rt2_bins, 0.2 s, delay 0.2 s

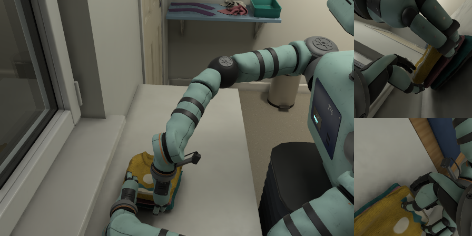R 515 98 873, 17 -56 -81, 8 83 -56, 43, tips 13 12 104, 17 68 105, 3 68 105. L 609 89 874, 30 -61 -74, 8 79 -61, 44, tips 12 -11 105, 18 -68 105, 3 -68 105. Base. Camera 429 658 1542, 6 -81 -58, -100 -8 1

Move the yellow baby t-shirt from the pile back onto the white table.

0 128 121 128 127 128 128 125 128 128 128 129 127 128 128 126 128 127 123 127 125 128 128 116 128 127 128 128 128 128 128 128 128 128 128 128
